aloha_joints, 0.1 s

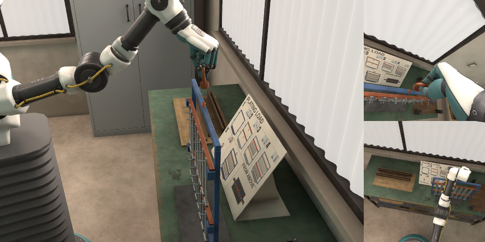R joints 103 20 39 -12 -102 8, 598 -490 1301, 0 0 -100, 81 -58 0, 0, tips 15 39 124, 17 50 125, 7 44 66, -10 42 59, -21 41 53. Torso joints 315. Base. Camera 193 -1334 1681, 32 81 -49, 92 -38 -3
[1.802, 0.355, 0.685, -0.217, -1.777, 0.139, 0.00, 0.015, 0.039, 0.124, 0.017, 0.050, 0.125, 0.007, 0.044, 0.066, -0.010, 0.042, 0.059, -0.021, 0.041, 0.053, 0.315, 0.000, 0.000, 0.000]

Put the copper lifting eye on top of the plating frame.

[1.740, 0.374, 0.785, -0.151, -1.814, 0.092, 0.00, 0.016, 0.046, 0.122, 0.018, 0.044, 0.123, 0.007, 0.044, 0.066, -0.010, 0.041, 0.060, -0.021, 0.041, 0.053, 0.315, 0.000, 0.000, 0.000]
